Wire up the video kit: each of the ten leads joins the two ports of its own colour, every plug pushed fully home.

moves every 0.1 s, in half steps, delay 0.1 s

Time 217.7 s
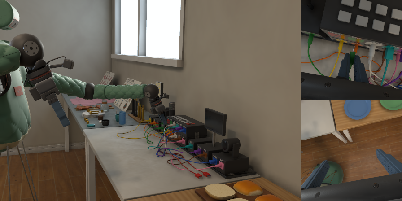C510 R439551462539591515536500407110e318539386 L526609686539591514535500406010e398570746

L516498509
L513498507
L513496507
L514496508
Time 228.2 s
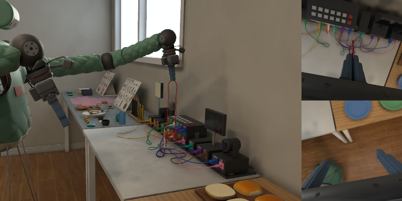C510 R439551462539591515536500407110e318539386 L531538638516598506534500406003e434518719

hold
hold
L496496499
hold
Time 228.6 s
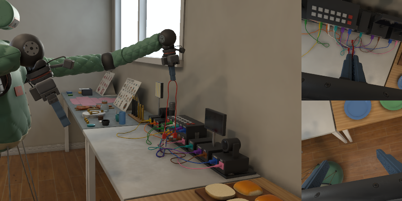C510 R439551462539591515536500407110e318539386 L531538638516598506534500406003e434518719

L496496502
hold
hold
hold
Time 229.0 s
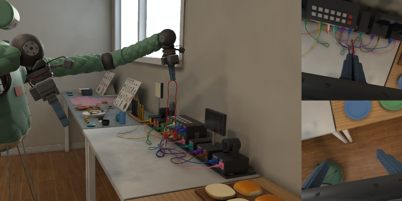C510 R439551462539591515536500407110e318539386 L531538638517598506534500406003e434518719

hold
hold
hold
hold
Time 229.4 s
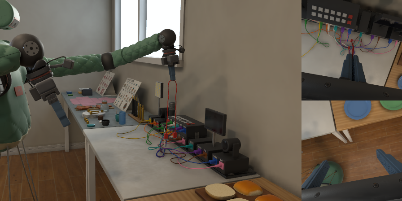C510 R439551462539591515536500407110e318539386 L531538638516598506534500406003e434518719

hold
hold
hold
hold
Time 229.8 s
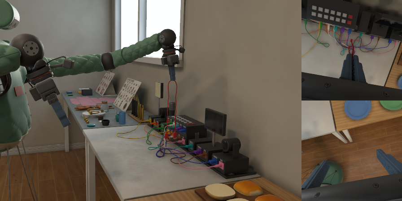C510 R439551462539591515536500407110e318539386 L531538638516598506534500406003e434518719

hold
hold
hold
L494496501
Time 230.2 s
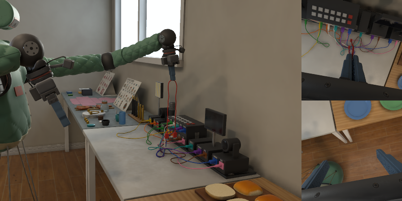C510 R439551462539591515536500407110e318539386 L531538638516598506534500406003e434518719

L480496498500502500500
L459496495500506500500
L433496491500510500500
L412496488499514502500
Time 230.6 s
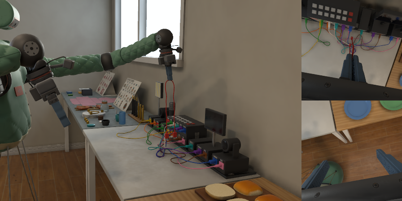C510 R439551462539591515536500407110e318539386 L526538637517598506532500405003e433518721

L401498487499516502500e469498537
L399500493499516502500e461476541
L400502509499516502500e449474550
L406508528499516502500
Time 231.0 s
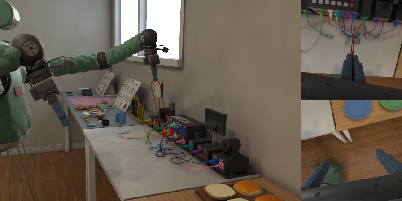C510 R439551462539591515536500407110e318539386 L506538635517598504521500402003e425517730

L418516549498516503500
L430520563499514504500
L442524574500512503500
L449524577500512503500
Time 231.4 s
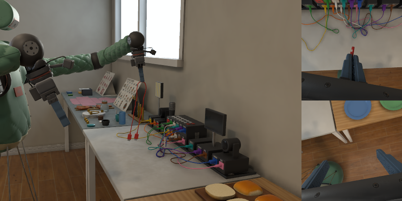C510 R439551462539591515536500407110e318540386 L490542645516599501510500401003e412518742

L454522578500512503500e427516553
L453524579500512503500
L452524576499510502500
L454526570499510502500
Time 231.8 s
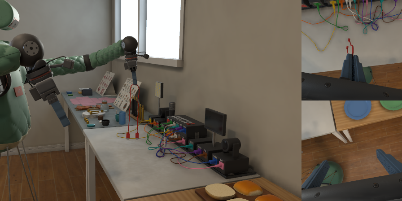C510 R439551462539591515536500407110e318540386 L480548661515599500501500400003e395522754

L463536545500508503500
L471548516500506503500
L485548484500504500500
L492544467500502500500
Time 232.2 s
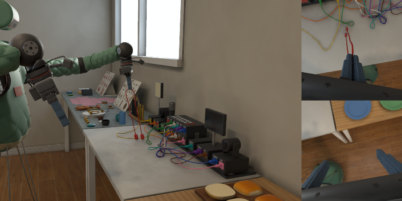C510 R439551462539591515536500407110e318540386 L473556669514599499496500400003e384527761

L496542458e529512487
L496542455e531512485
L496548450e535516483
L495556442
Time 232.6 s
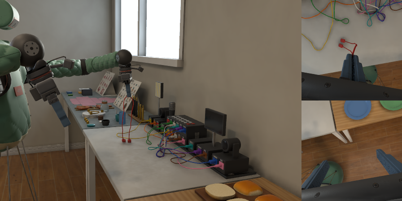C510 R439551462539591515536500407110e318539386 L473566659514599499495500400003e388530759

L495562435
L496570428
L496570428
L494570426
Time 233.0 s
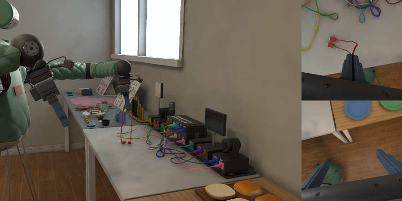C510 R439551462539591515536500407110e318538386 L472580645513599499496500400003e398536753

L494570426
L494570426e556554454
L494570426e554558450
L495570425e553554447
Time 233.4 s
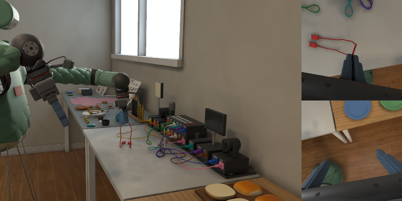C510 R439551462539591515536500407110e318539386 L471596629513599499495500400003e409545744

L495570422e554546443
L493574424
L495570425
L496570428
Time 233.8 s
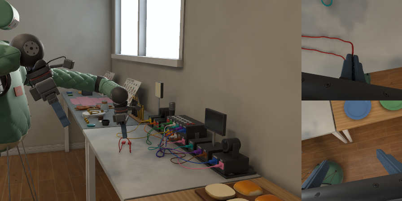C510 R439551462539591515536500407110e318539386 L471612612513599499495500400003e420556733

L494568429
L495564432
L496558440e531540443
L495548452e524530453
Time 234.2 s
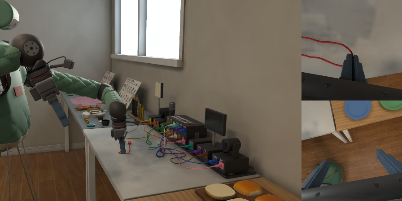C510 R439551462539591515536500407110e318539386 L470626597513599499495500400003e428567720

L496536468e516522467
L496528475
L499516487
L498504496
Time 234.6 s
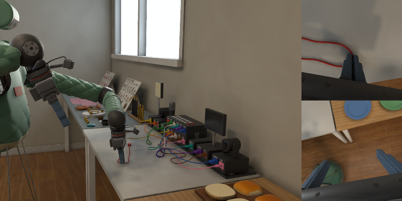C510 R439551462539591515536500407110e318539386 L470634590514599499495500400003e431572713

hold
hold
L497496500500500500515
hold
hold
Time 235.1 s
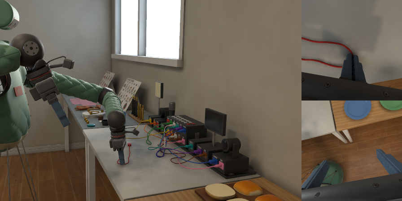C510 R439551462539591515536500407110e318539386 L470635590514599499495500400003e432572712

hold
L499494502
L499480502
L498464506498498499500
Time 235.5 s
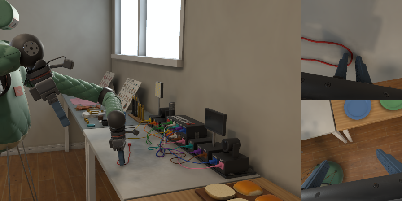C510 R439551462539591515536500407110e318539386 L470634590513599499495500400018e432572712

L499446522500488497500
L500436544501472496500
L502448573501452491500e474480543
L505466600503436490500e459486557
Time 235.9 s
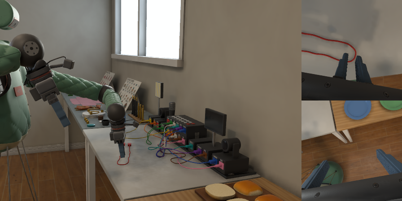C510 R439551462539591515536500407110e318539386 L470625594515599500505500400018e430568716

L505476612504428488500e453492558
L505478612507428487503e455494552
L504480611508428489500e458494544
L504484611509426491506e460492542
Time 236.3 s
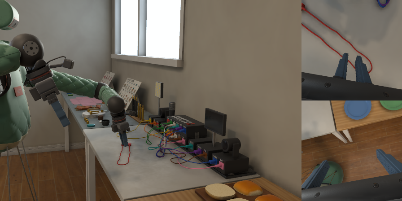C510 R439551462539591515536500407110e318539386 L471619616521597512553500415018e420566729

L504488614510426493500
L504490614512426494504e468484534
L504492614514426495500e477460532
L502494613514426495503e481450530
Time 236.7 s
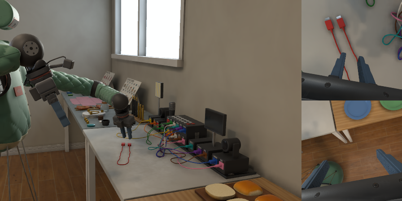C510 R439551462539591515536500407110e318539386 L472617637516595527585500448028e411564738

L502506600512432497500e478478524
L501520587511442498500e478504516
L500530554507466500500e488512506
L499532519503488500500
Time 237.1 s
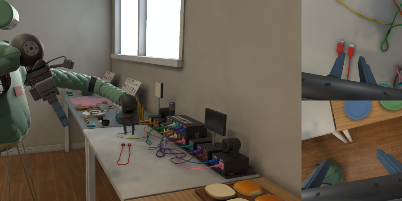C510 R439551462539591515536500407110e318539386 L473618661499591541600500502031e406558744

L499520502
L498508499
hold
hold
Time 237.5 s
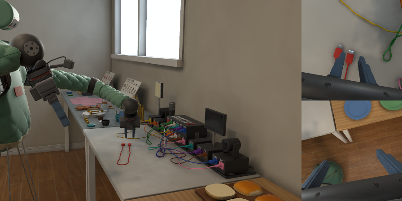C510 R439551462539591515536500407110e318539386 L474623664497591542600500508031e405560744

L496512499
L497528498500502500500
L496540495
L498542496500502500500
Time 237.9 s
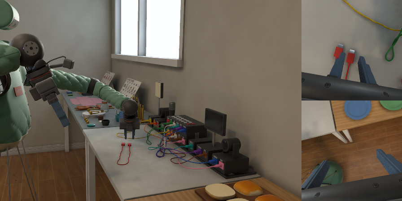C510 R439551462539591515536500407110e318539386 L473626663497591542600500507031e405562744

L497538498
L497528500
L499514502498500499500
hold
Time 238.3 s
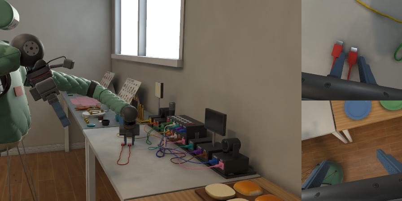C510 R439551462539591515536500407110e318539386 L473634662497591542600500506031e405566743

hold
L497498500500500500469
hold
hold
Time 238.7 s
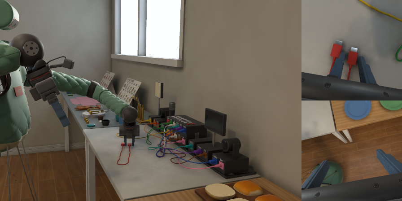C510 R439551462539591515536500407110e318539386 L473635662497591542600500506028e405566743

hold
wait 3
L499482502e506490499
L499462504500502500500e506480502
L502440514500508500500e499466512
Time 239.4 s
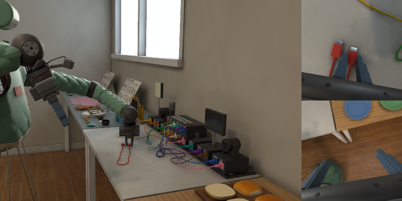C510 R439551462539591515536500407110e318539386 L473634662497591542600500506019e405565743

L507432532500516500500
L514442562498530499500
L520462588498544499500
L525474602500552500500e430456553
